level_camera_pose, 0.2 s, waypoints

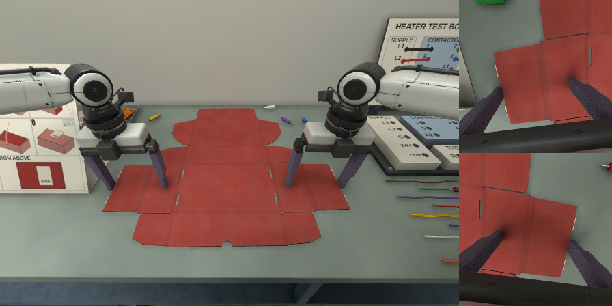R 218 417 355, -4 100 0, 100 4 1, 124. L -232 417 349, 4 100 0, 100 -4 1, 124. Base. Head 0 42. Camera 432, 0 67 74, 100 0 0
R555604339496600500600504501124 L442604337504600500600496501124 B500500500 E500500

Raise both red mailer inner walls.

R554603339496600500600504501124 L442603337504600500600496501124
